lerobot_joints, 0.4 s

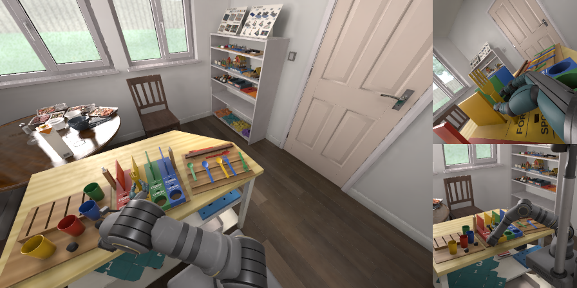R joints -47 54 -5 93 90 -87 53, 546 173 97, 99 -11 -2, -11 -99 6, 9, tips 13 27 105, 18 50 106, 3 49 105. Torso joints 477. Base. Head -33 39. Camera 11 113 660, 65 -43 -63, -55 -83 0
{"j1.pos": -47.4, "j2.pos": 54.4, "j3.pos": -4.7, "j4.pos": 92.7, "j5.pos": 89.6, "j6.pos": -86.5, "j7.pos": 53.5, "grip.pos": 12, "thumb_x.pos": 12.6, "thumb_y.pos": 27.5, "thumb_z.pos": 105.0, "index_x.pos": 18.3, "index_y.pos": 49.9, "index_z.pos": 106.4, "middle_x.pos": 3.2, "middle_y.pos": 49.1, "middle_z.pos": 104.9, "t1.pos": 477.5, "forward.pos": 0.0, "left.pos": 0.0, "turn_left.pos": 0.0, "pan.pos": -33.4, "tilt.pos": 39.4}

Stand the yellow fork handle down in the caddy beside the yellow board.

{"j1.pos": -47.4, "j2.pos": 54.4, "j3.pos": -4.7, "j4.pos": 92.7, "j5.pos": 89.5, "j6.pos": -86.5, "j7.pos": 53.5, "grip.pos": 26, "thumb_x.pos": 10.8, "thumb_y.pos": 18.4, "thumb_z.pos": 104.9, "index_x.pos": 18.3, "index_y.pos": 54.5, "index_z.pos": 106.3, "middle_x.pos": 3.2, "middle_y.pos": 55.3, "middle_z.pos": 104.8, "t1.pos": 477.5, "forward.pos": 0.0, "left.pos": -0.1, "turn_left.pos": 0.0, "pan.pos": -33.4, "tilt.pos": 39.4}
